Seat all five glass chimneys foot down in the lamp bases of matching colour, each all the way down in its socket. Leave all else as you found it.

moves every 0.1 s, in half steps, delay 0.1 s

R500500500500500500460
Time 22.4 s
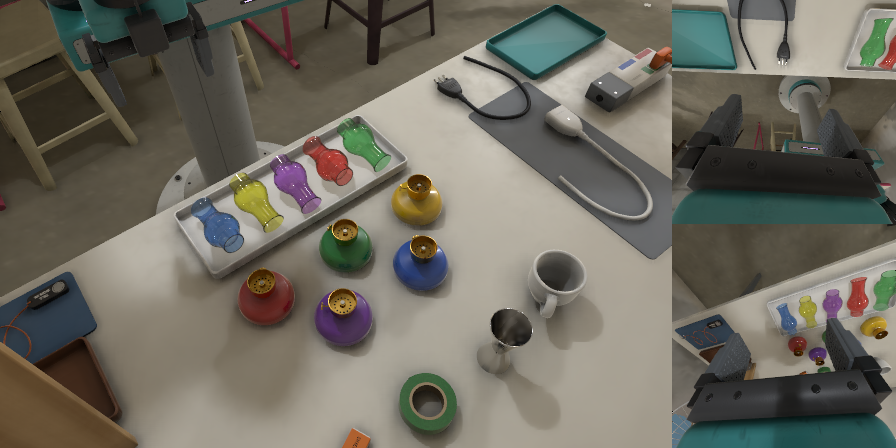C554 R447598372500600501589500545094 L542592427500600500411500454094

R507506503498500502460
R518518509493500505460
R537536517485500508460
R554552524480500513467
R567562528474500512500
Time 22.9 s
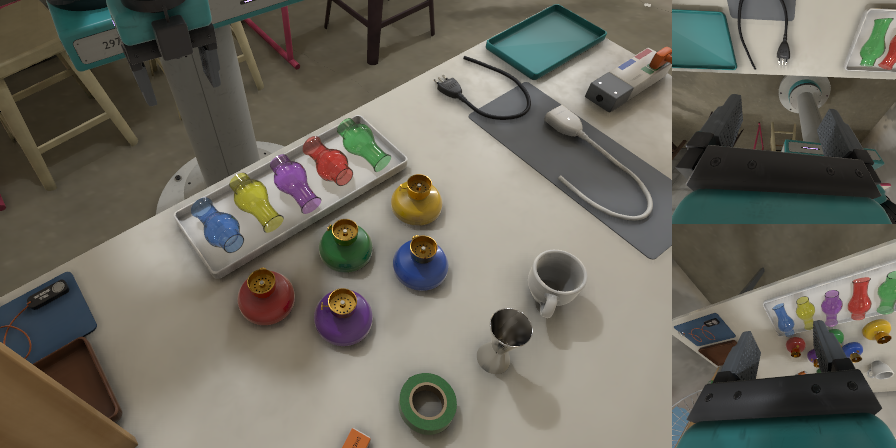C554 R455605376493599491589510545057 L542592427500600500411500454094

R569562530471498507500
R571566530470494501500
R573566529471490496500
R574564531476488489500
R574564533481484483500
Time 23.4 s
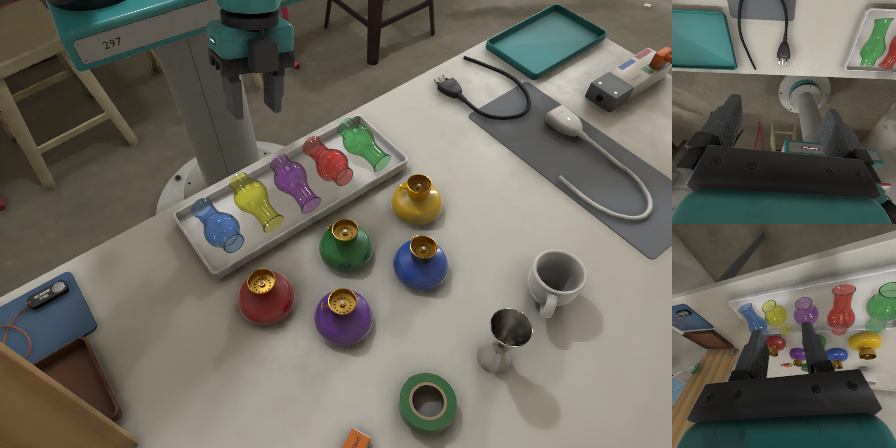C554 R474623384494594465586522546042 L542592427500600500411500454094

R567556530489484479500
R561550527495486479500
R541534518498490484500
R524520509500494490500
R510508502
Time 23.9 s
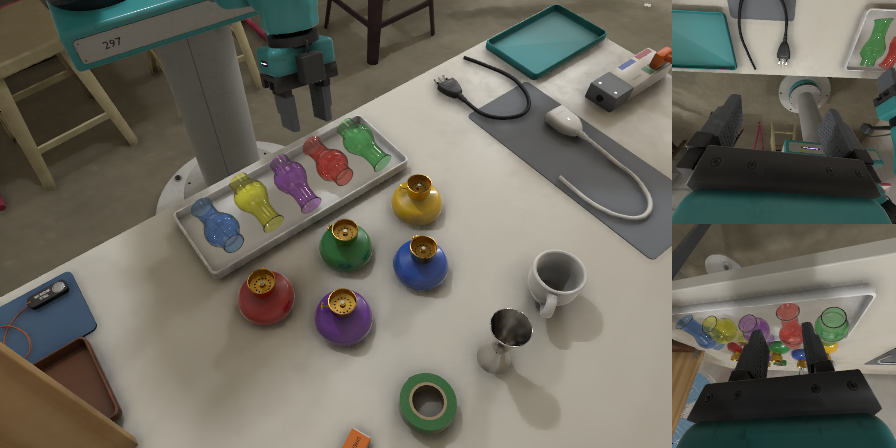C554 R487634390511591460583513554042 L542592427500600500411500454094

hold
hold
R500502498
R503512491
R508524485
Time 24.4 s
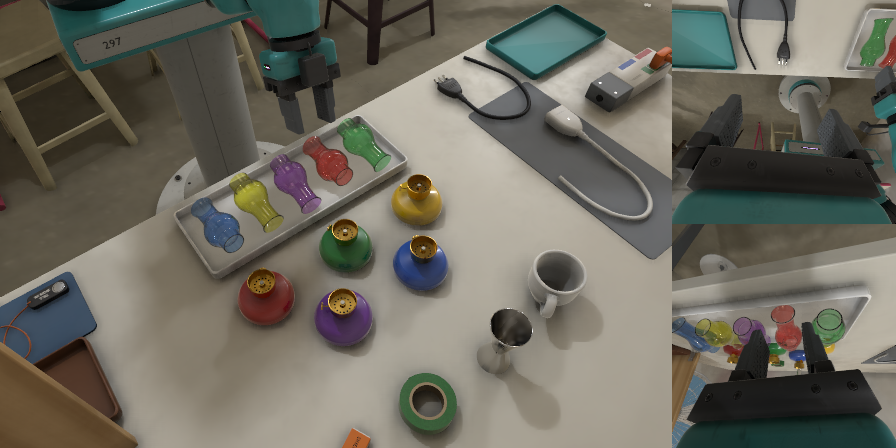C554 R488635390512591461583512554042 L542592427500600500411500454094

R509534482500502500500
R507540481
R504536483
R504526487
R503516493
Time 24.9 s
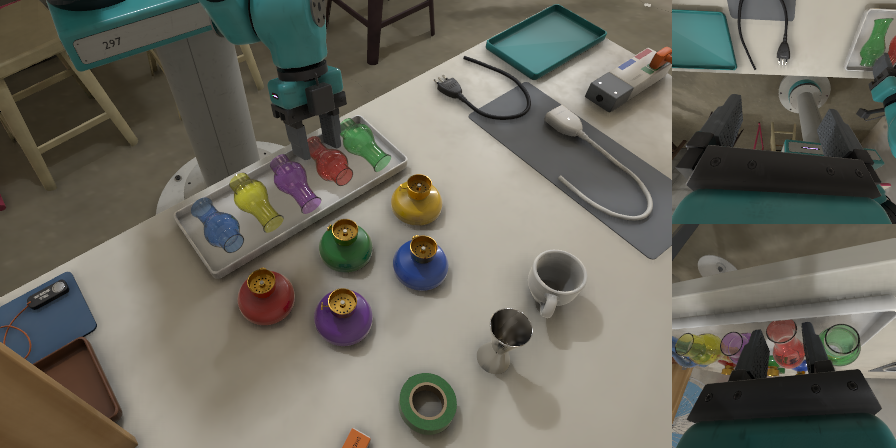C554 R489644386512591461584512553042 L542592427500600500411500454094

hold
R500502498
hold
R500500500500500500460
R500500500500500500460
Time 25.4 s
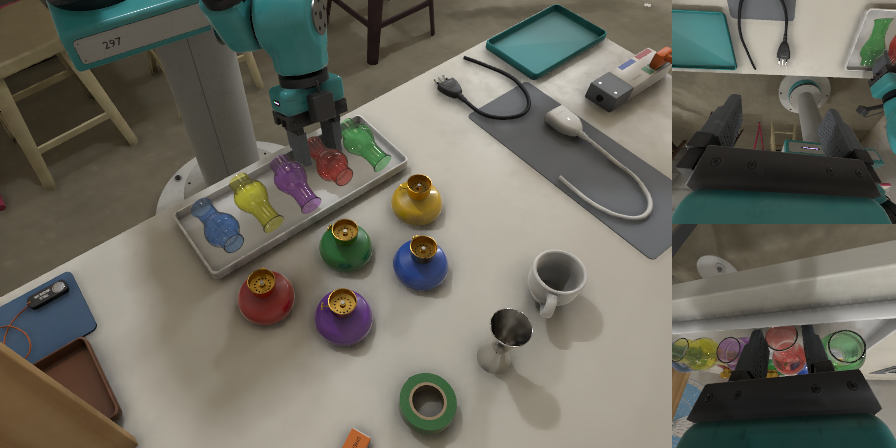C554 R489645385512591461584512553042 L542592427500600500411500454094

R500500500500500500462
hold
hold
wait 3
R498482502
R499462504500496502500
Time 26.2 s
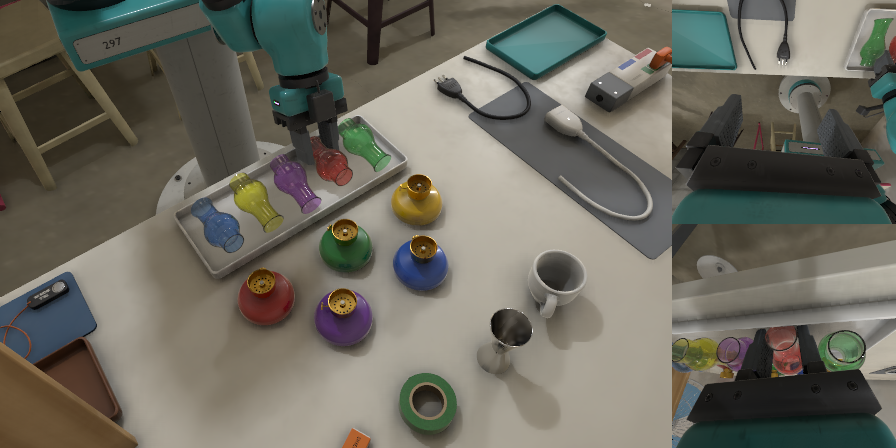C554 R489644385512591461584512553033 L542592427500600500411500454094

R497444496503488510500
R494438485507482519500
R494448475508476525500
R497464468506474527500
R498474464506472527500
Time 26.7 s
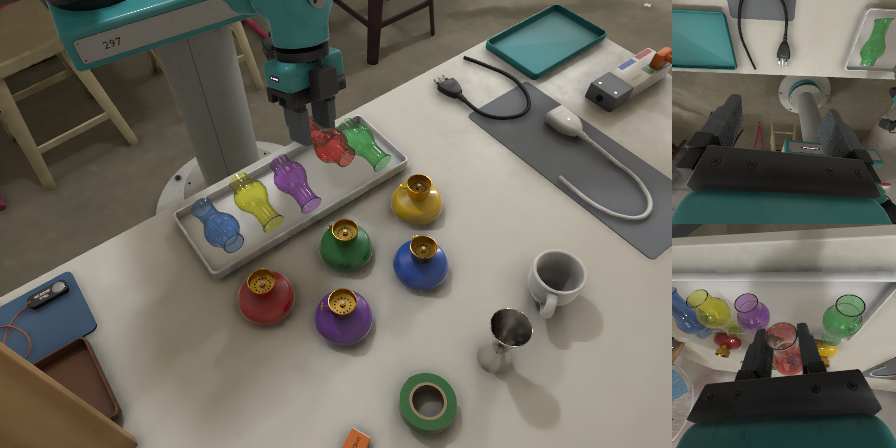C554 R488631381505594467572520566033 L542592427500600500411500454094

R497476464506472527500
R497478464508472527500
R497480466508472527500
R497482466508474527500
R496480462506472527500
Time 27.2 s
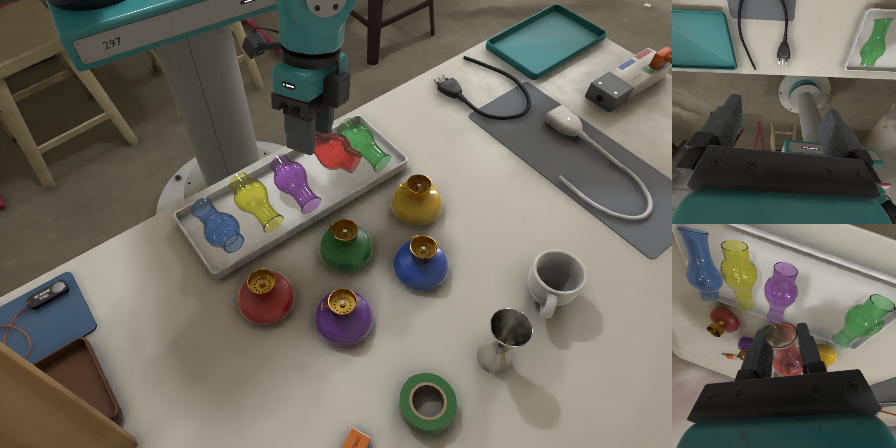C554 R488625372490596473546529584032 L542592427500600500411500454094

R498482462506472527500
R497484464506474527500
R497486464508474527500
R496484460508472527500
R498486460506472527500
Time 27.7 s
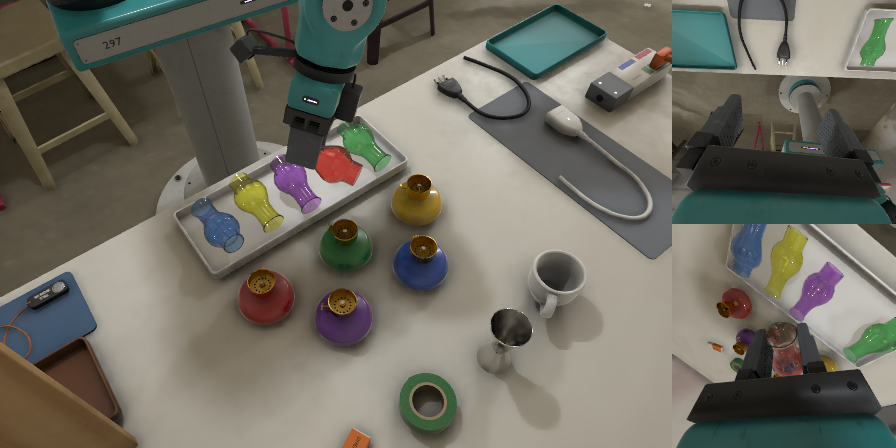C554 R487620360471592474512530595032 L542592427500600500411500454094

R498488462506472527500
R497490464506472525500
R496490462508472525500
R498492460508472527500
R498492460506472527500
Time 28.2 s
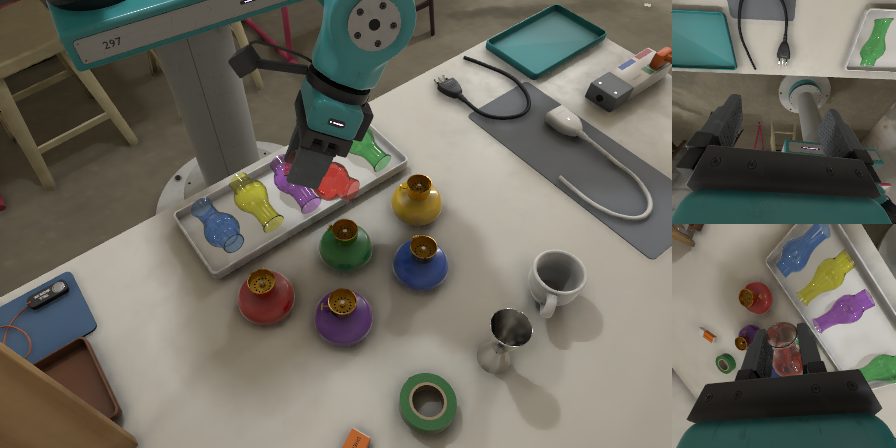C554 R486617351458586472483523596032 L542592427500600500411500454094

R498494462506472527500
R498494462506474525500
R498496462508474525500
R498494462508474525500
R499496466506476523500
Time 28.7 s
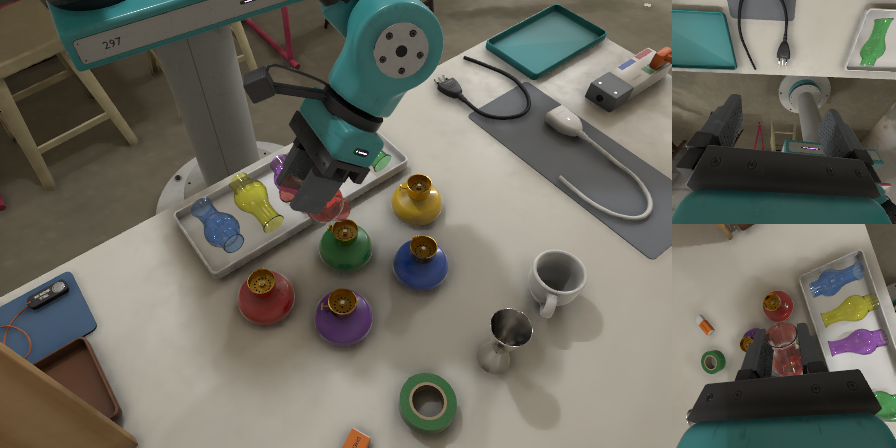C554 R486616341446577465455509589032 L542592427500600500411500454094

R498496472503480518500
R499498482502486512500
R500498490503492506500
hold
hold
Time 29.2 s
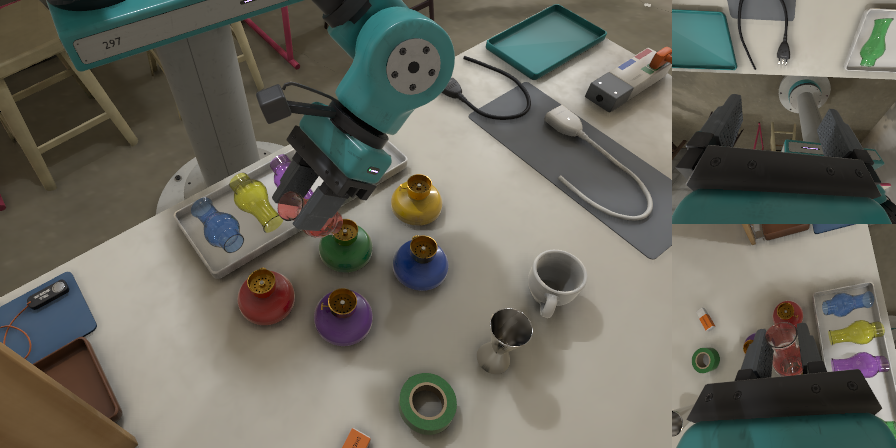C554 R486615335442571460443500582032 L542592427500600500411500454094

hold
R489500492495500507500
R473502482490500514500
R459506472485502521500
R448506463482502525500
R446510462482500527500
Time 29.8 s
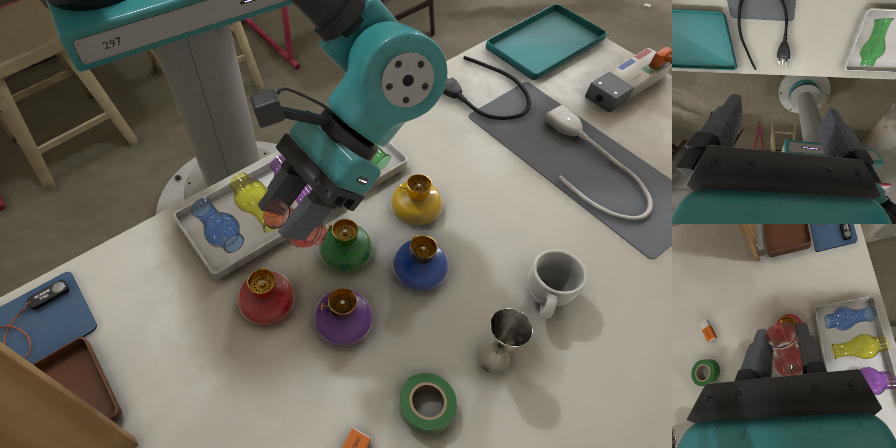C554 R479616330434560455443500582032 L542592427500600500411500454094

R450512465484500525500
R466510477489500518500
R482506487494500511500
R493502495
hold
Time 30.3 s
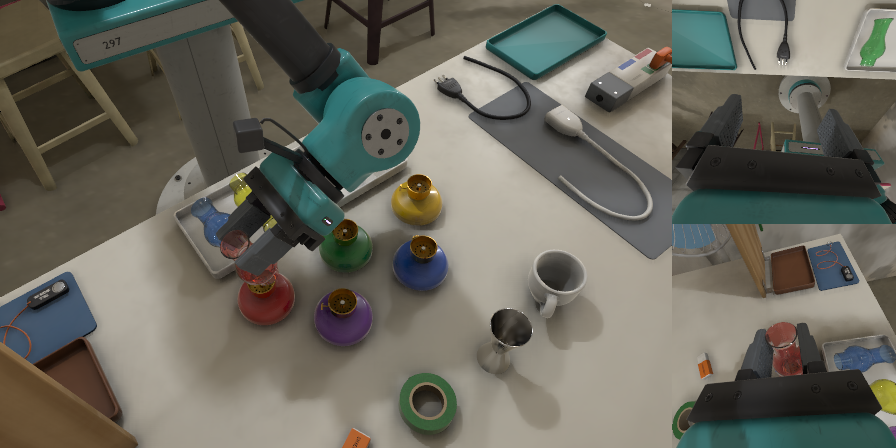C554 R470618324426543449443500582032 L542592427500600500411500454094

hold
hold
R500502500
R498508500
R498510498498500500500
R495508497
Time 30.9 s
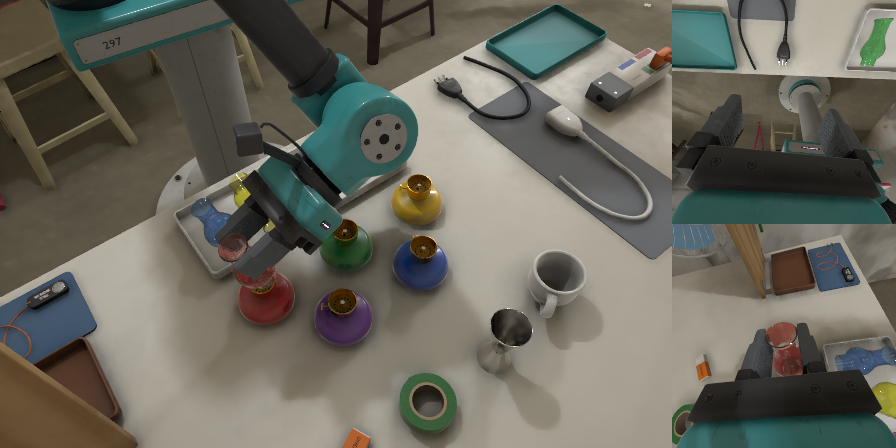C554 R469619324426543449443500582032 L542592427500600500411500454094

R495506497499500504500
R500504500495500509500
R505502503490500514500
R507500505490500514500
R507500505490500514500
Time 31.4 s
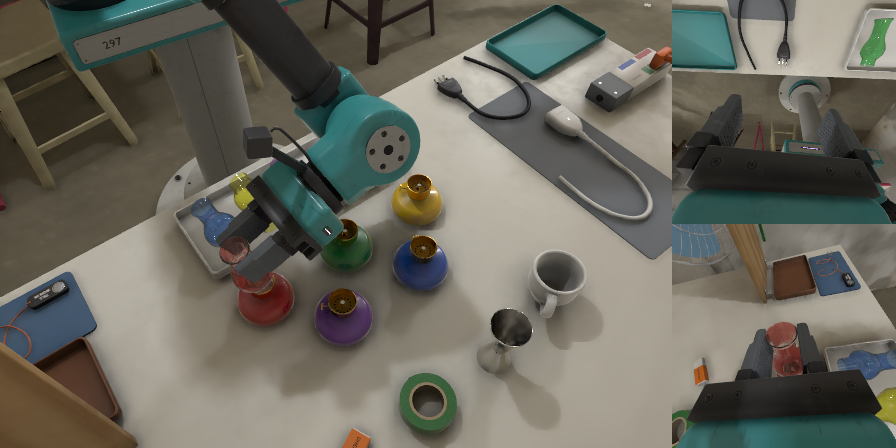C554 R469620324423534447443500582032 L542592427500600500411500454094

R509500505490500516500
R509504507490500516500
R507504505492500511500
R507506505493500509500
R505506503495500507500
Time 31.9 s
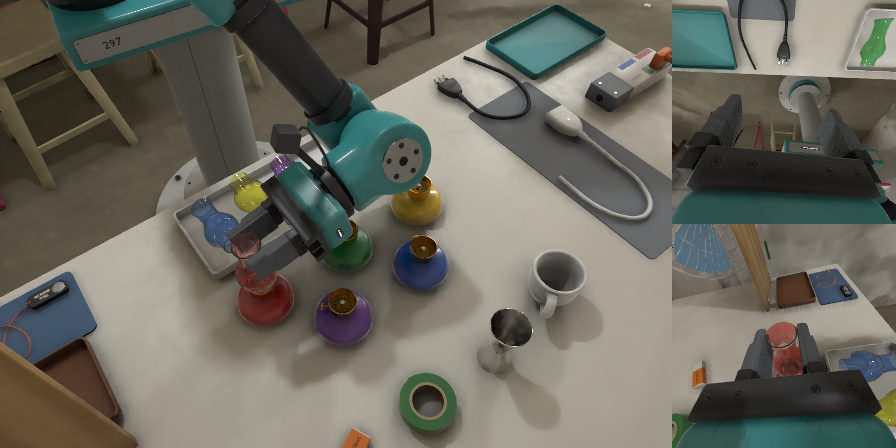C554 R471621325419520444443500582032 L542592427500600500411500454094

R502508502
R500508500
hold
hold
R500500500500500500500
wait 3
R500500500500500500510
hold
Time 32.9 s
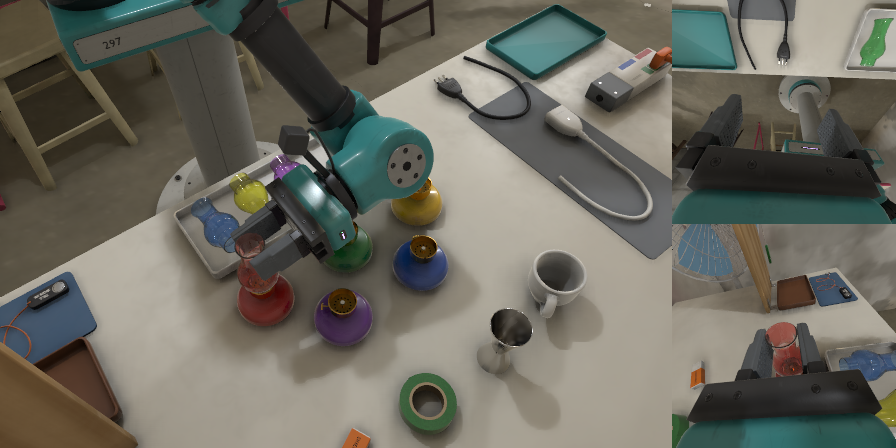C554 R472621325419518444443500582032 L542592427500600500411500454094

hold
hold
hold
hold
R511490508500500498500
R521480521499502496500
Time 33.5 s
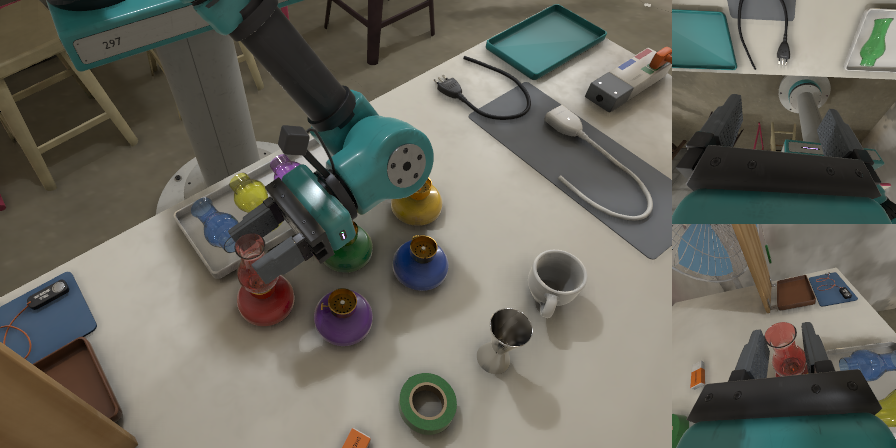C554 R473621326419518444443500582042 L542592427500600500411500454094

R520474539498508486500
R510478551498514476500
R494490552497516468500
R478508544495518466500
R470514539495520466500
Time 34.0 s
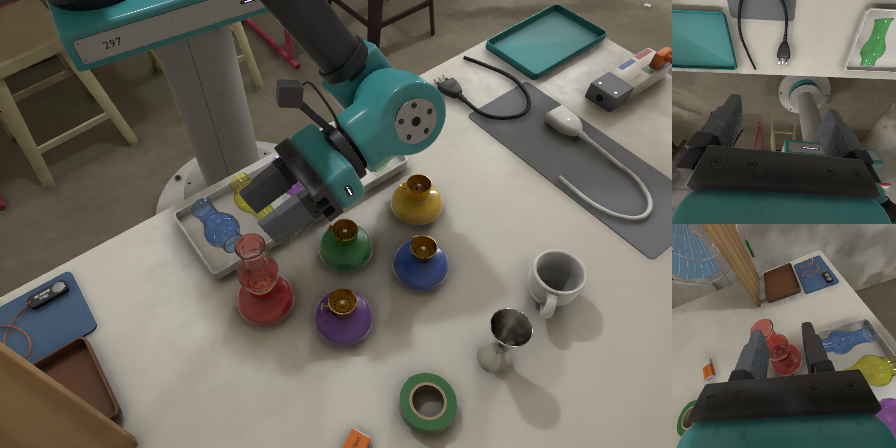C554 R474617337419532451453512587042 L542592427500600500411500454094

R472514539495520466500
R471516537495520464500
R473516536497520464500
R473516533497518466500
R474516530495518466500
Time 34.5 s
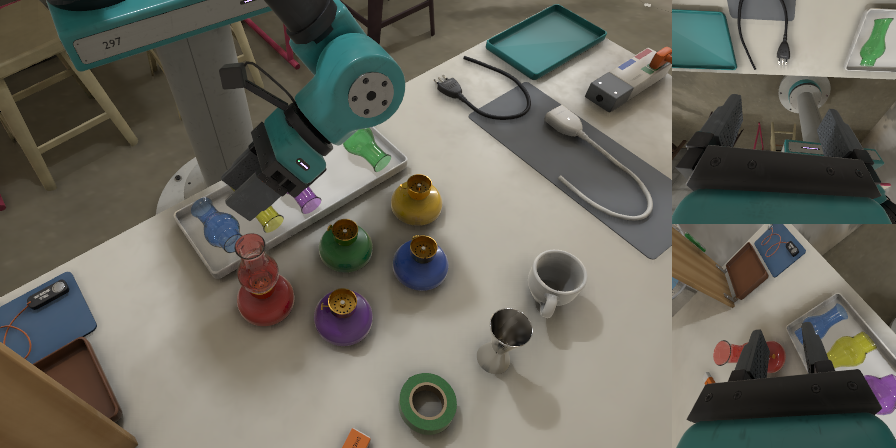C554 R466621347425556464476528593042 L542592427500600500411500454094

R474516530495520464500
R478514528497520466500
R480514525497518466500
R479516523497518464500
R479514521495518464500
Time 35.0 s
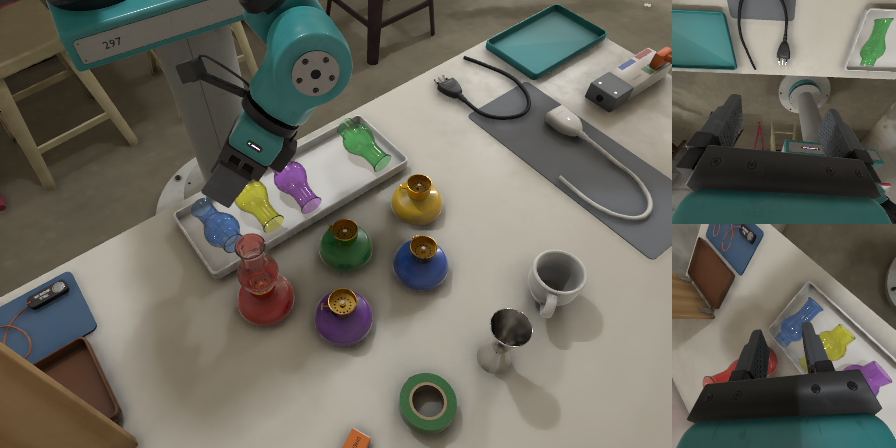C554 R459626355443578473506536593042 L542592427500600500411500454094

R481514519495520466500
R482514517497520464500
R484514515497518464500
R486512512495518466500
R487514510495518466500
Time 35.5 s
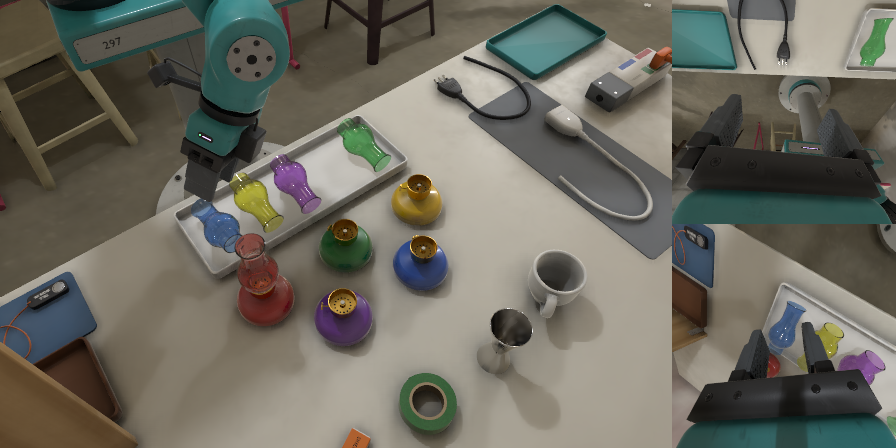C554 R454630360467592477534534588042 L542592427500600500411500454094

R487514508495518464500
R487512506495518464500
R488512504495518464500
R490512500495518464500
R492512499497518464500
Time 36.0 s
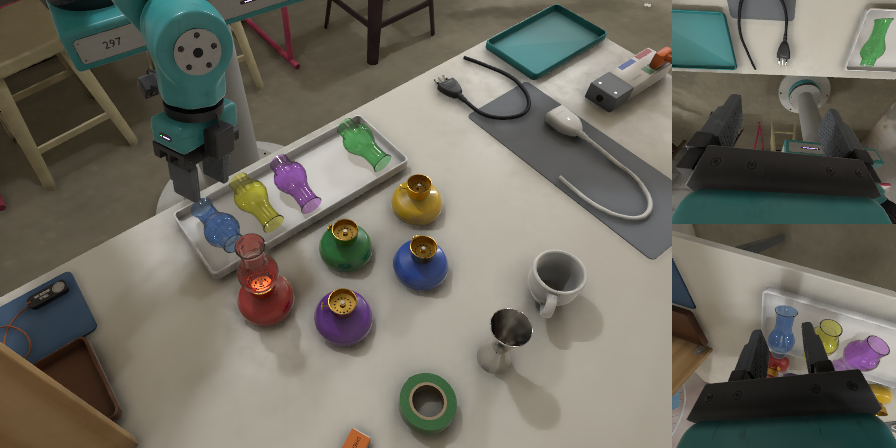C554 R452633361491597476556525579042 L542592427500600500411500454094

R492510499497518464500
R491510497495518466500
R491510495495516468500
R493510497495514470500
R493508497496512474500
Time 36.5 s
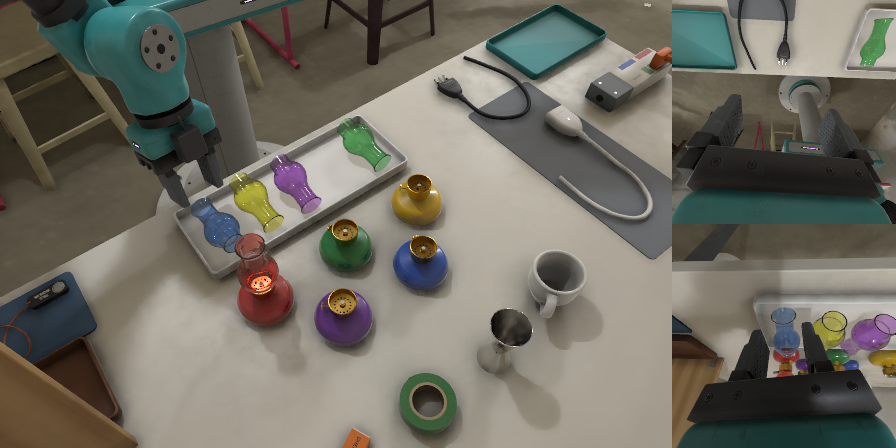C554 R449635361516595472573507568042 L542592427500600500411500454094

R495506497497510482500
R497502496498506490500
R502500498499502494500
hold
hold
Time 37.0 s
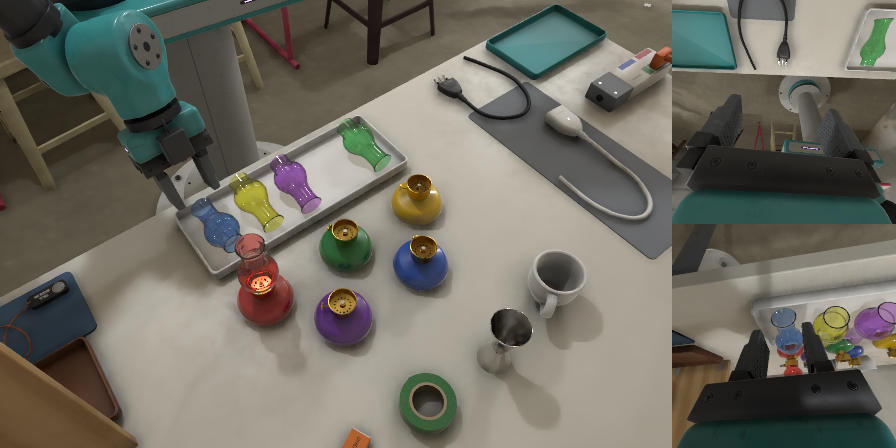C554 R449636361525592470578499563042 L542592427500600500411500454094

R505510493
R512522488
R514530486
R510532486498502502500
R508530489
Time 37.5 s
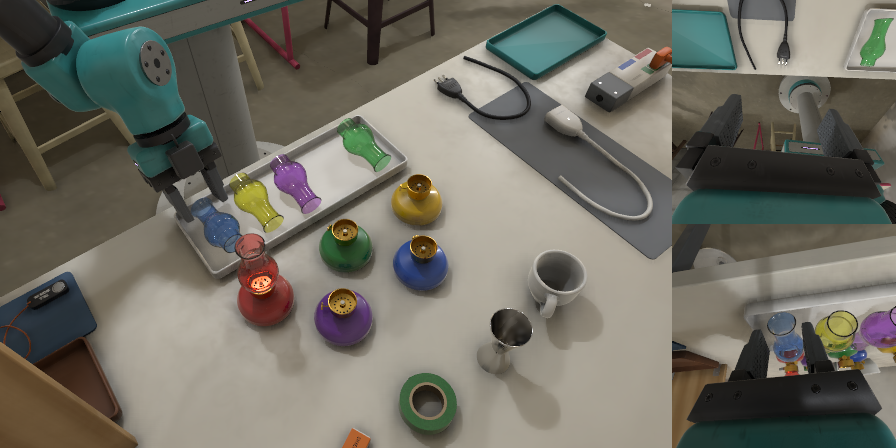C554 R451641358525592469578500562042 L542592427500600500411500454094

R507524493500500500500
R503514495
R502506498
hold
R500500500500500500460
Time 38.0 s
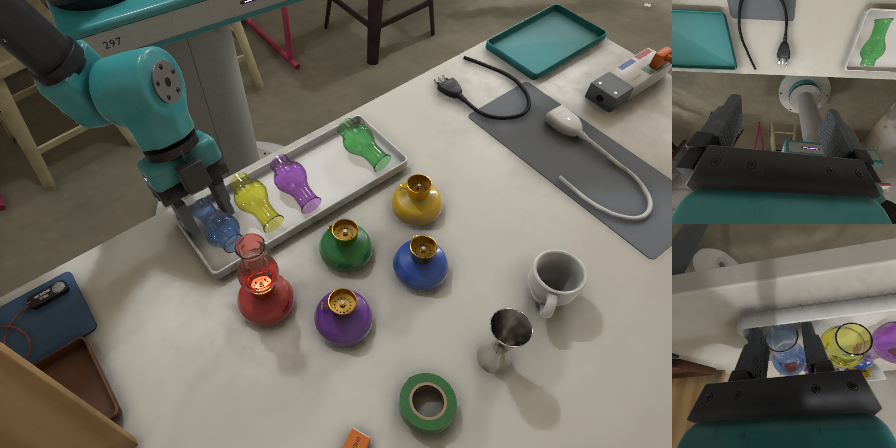C554 R452646357524592469578500562042 L542592427500600500411500454094

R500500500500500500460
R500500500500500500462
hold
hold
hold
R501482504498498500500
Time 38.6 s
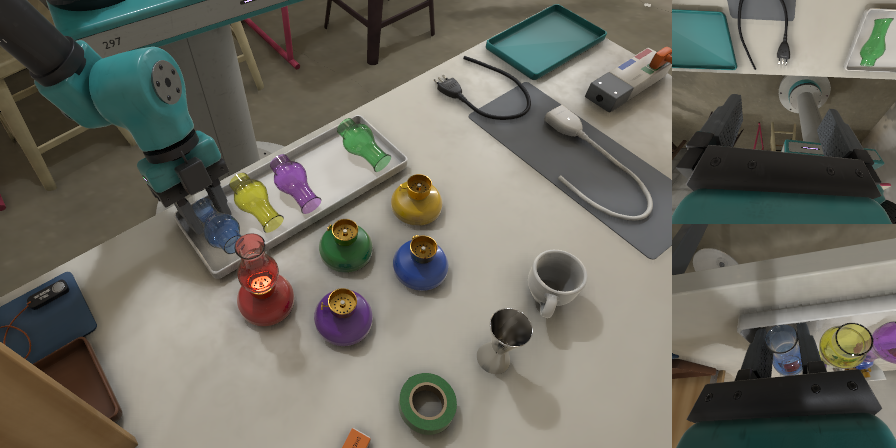C554 R452646357524592469578500562032 L542592427500600500411500454094

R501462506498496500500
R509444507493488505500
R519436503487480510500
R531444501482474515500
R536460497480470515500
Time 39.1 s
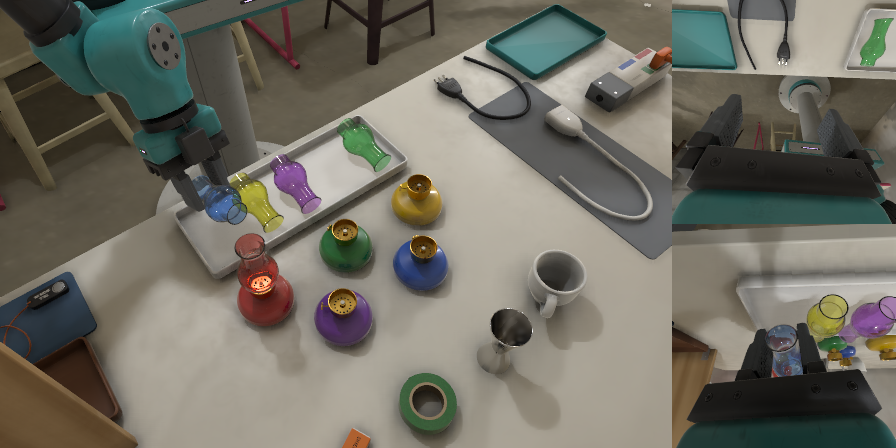C554 R456632358523591464568511572032 L541592427500600500411500454094

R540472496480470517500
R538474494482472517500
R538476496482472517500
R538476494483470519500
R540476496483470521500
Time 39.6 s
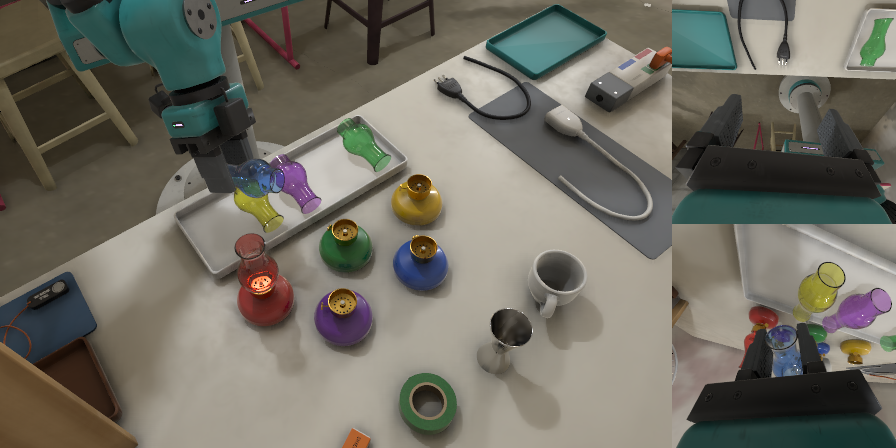C554 R466625357520587455542533584032 L542592427500600500411500454094

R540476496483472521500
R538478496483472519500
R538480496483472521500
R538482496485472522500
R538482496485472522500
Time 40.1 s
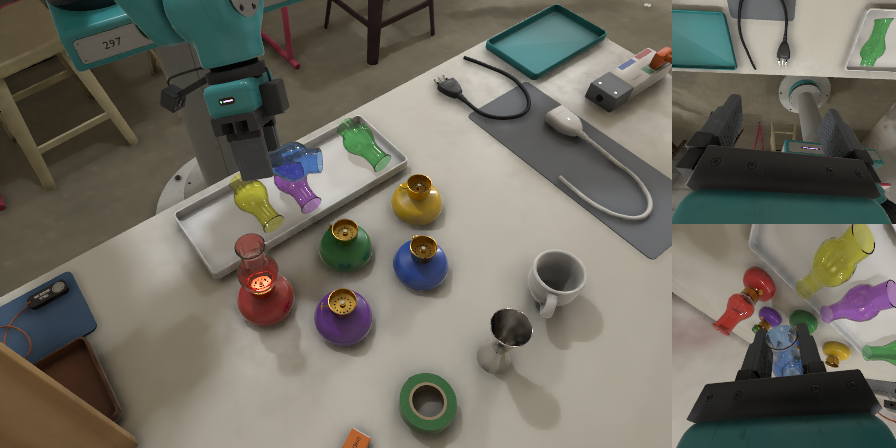C554 R476620356517584448514550585032 L542592427500600500411500454094

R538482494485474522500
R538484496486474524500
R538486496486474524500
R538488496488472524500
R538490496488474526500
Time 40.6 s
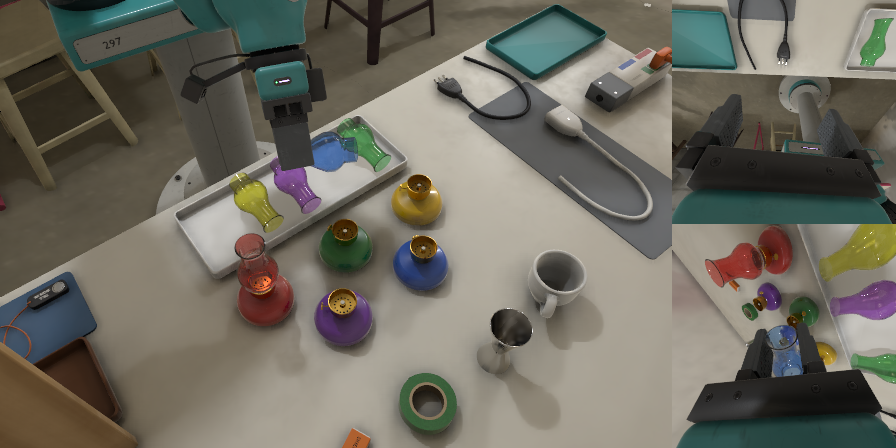C554 R486616354513579441480561577032 L542592427500600500411500454094

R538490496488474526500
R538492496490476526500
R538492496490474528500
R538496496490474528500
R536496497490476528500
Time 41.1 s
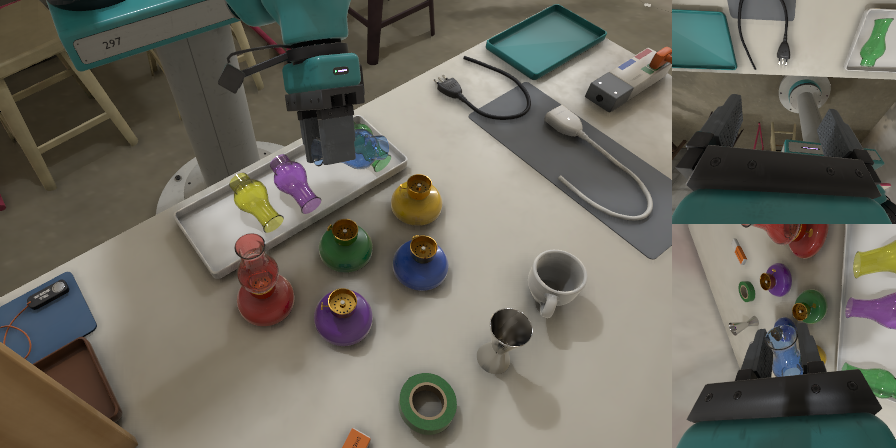C554 R496614353509576436447558562032 L542592427500600500411500454094

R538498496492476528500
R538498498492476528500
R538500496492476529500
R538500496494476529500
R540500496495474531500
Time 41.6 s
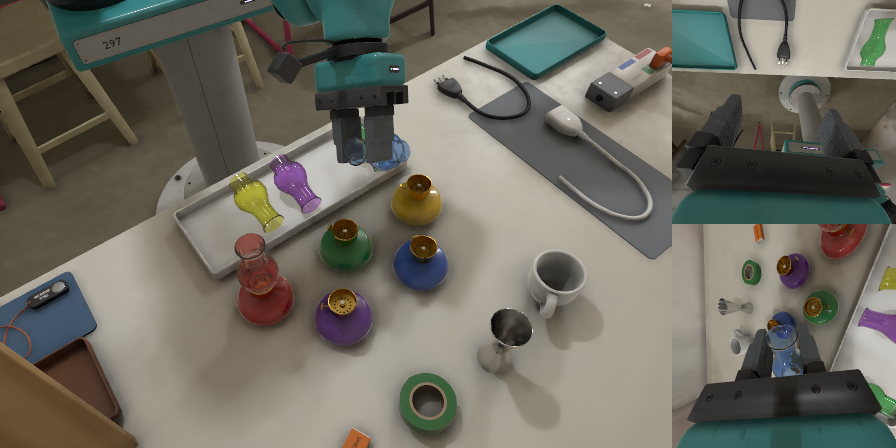C554 R507613352504573432421544542032 L542592427500600500411500454094

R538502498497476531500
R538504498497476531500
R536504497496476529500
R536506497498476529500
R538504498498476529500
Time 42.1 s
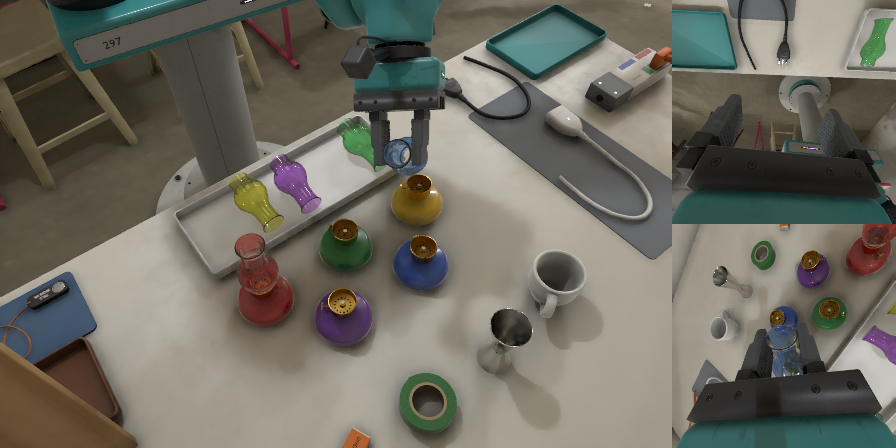C554 R518614351499571430403517518032 L542592427500600500411500454094

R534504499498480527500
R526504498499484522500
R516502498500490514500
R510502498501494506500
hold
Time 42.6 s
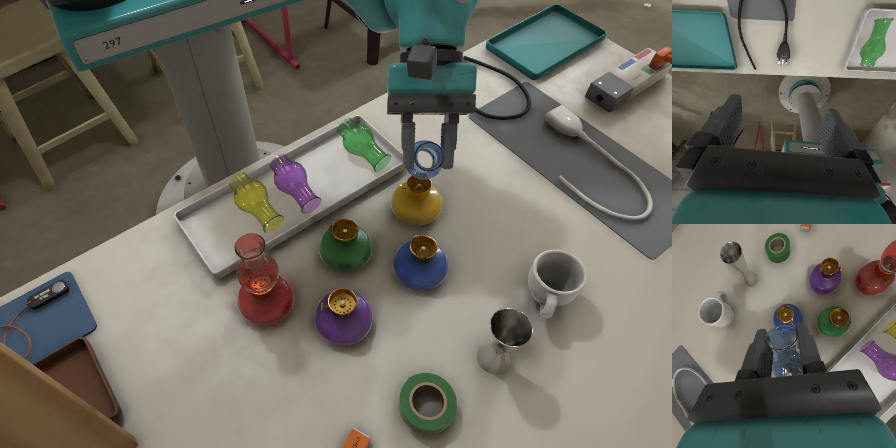C554 R524615351497571429400500505032 L542592427500600500411500454094

hold
R500498500500500500500
hold
R500500500498500500500
R498502490494496501500
R501502478488492500500
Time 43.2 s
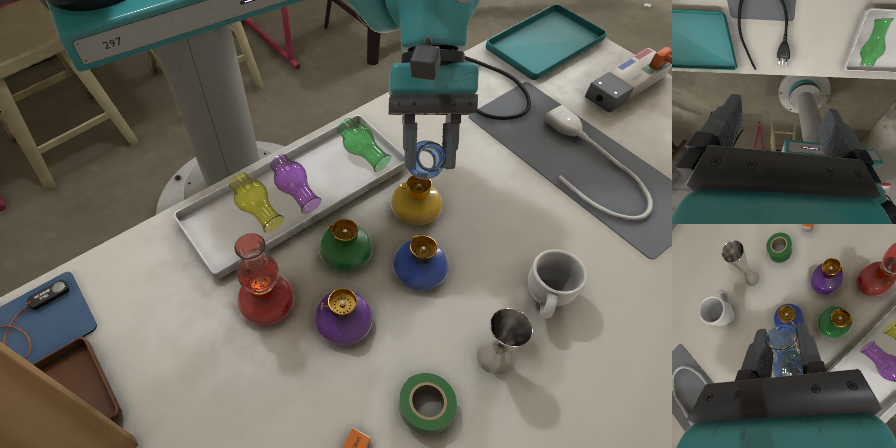C554 R524615351497570428400500505032 L542592427500600500411500454094

R500502464479486497500
R501504453471482498500
R500504449469482499500
R501506451469482497500
R501510453469482497500
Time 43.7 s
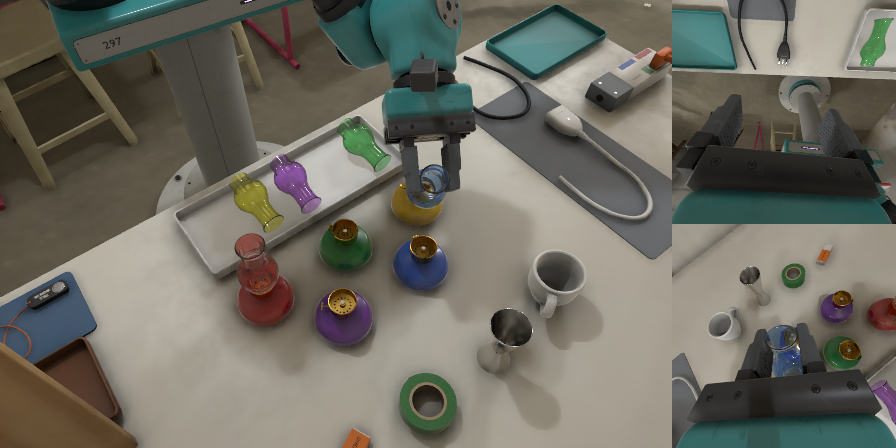C554 R524616340508553415400501491032 L542592427500600500411500454094

R502512457473482498500
R499506470482488499500
R500504484490492498500
R501502494494496499500
hold
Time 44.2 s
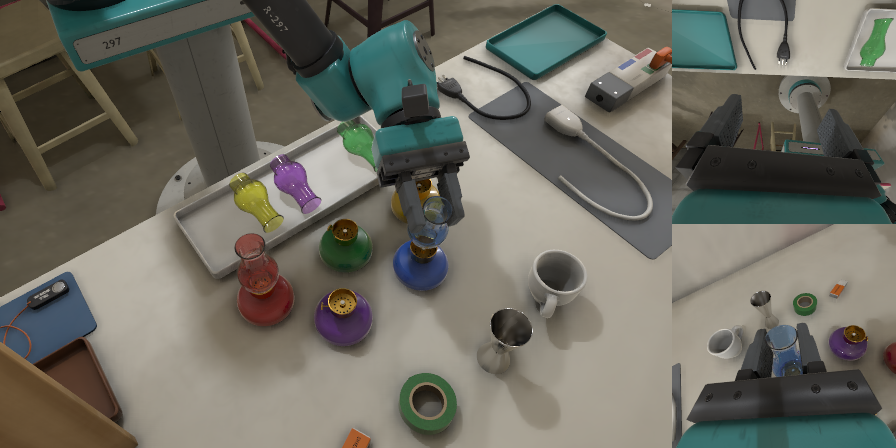C554 R525618332520536409402500479032 L542592427500600500411500454094

hold
hold
R500502500
R500506498
R499508496
R499508496
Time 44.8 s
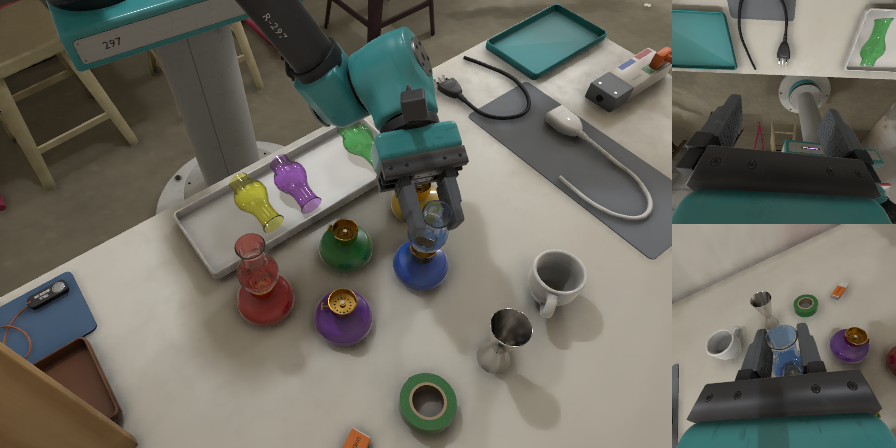C554 R525619331520536409402500479032 L542592427500600500411500454094

R500506498496500499500
R500502502488500498500
R499500506483500496500
R497500509483500496500
R497500509483500496500
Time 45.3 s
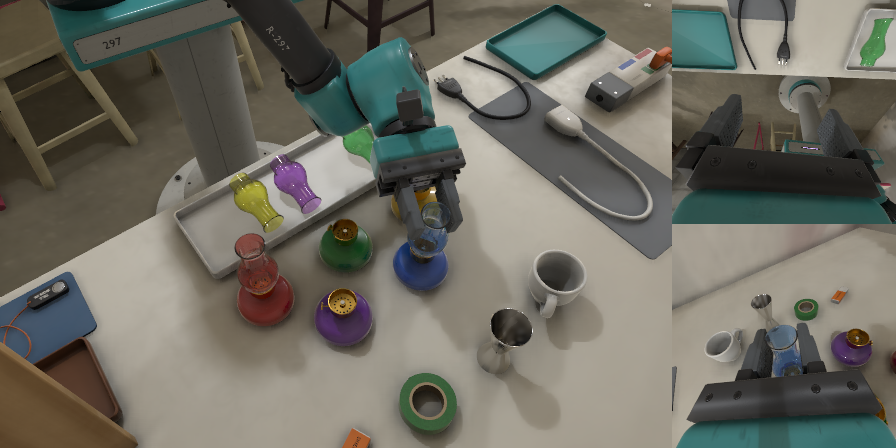C554 R524620332520527406402500479032 L542592427500600500411500454094

R497502509483500496500
R498502510483500496500
R499504508485500496500
R499506506490502498500
R499508504494502499500
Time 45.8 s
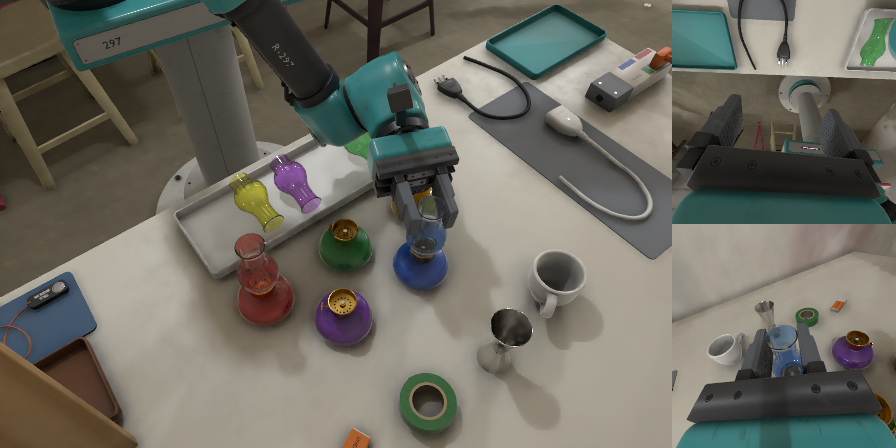C554 R524621334521512403402500479032 L542592427500600500411500454094

R500508502
R500506500
R500506500
hold
hold
R500500500500500500500
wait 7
R500500500500500500511
hold
hold
hold
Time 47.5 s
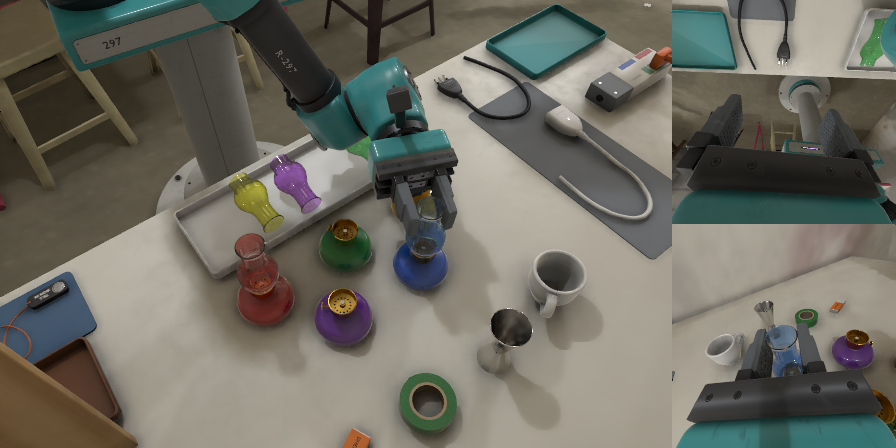C554 R524621335520510403402500480032 L542592427500600500411500454094

hold
hold
hold
hold
hold
R496490515502500500500
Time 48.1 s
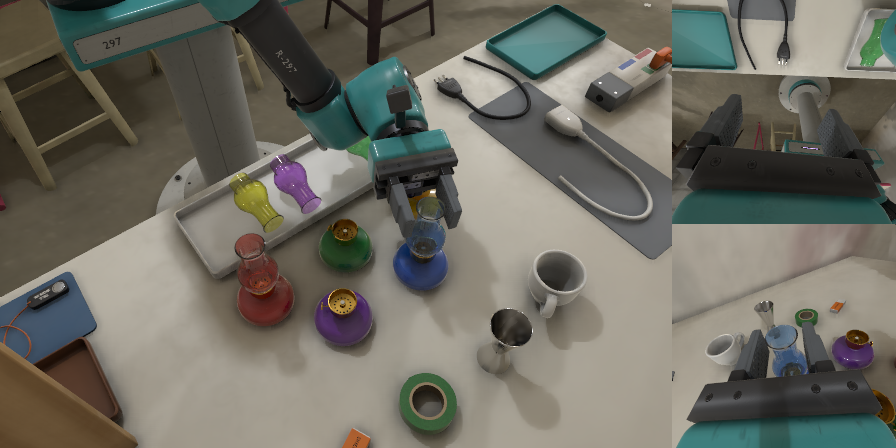C554 R524621335520510403402500480043 L542592427500600500411500454094

R490480530506498501500
R482474543515496506500
R476480544524496511500
R475492536532496513500
R475512520537496515500
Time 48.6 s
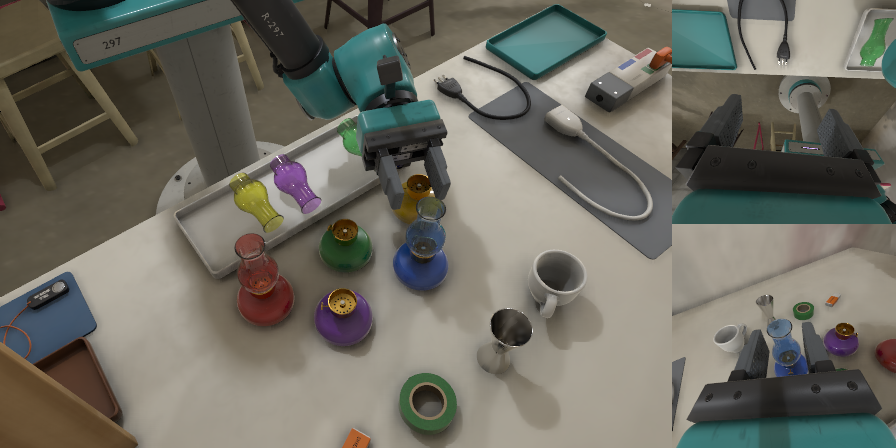C554 R520617343522521405403498477043 L542592427500600500411500454094

R476518512537494517500
R477520510537494517500
R477518510537494515500
R476518512537494515500
R474518512537494517500
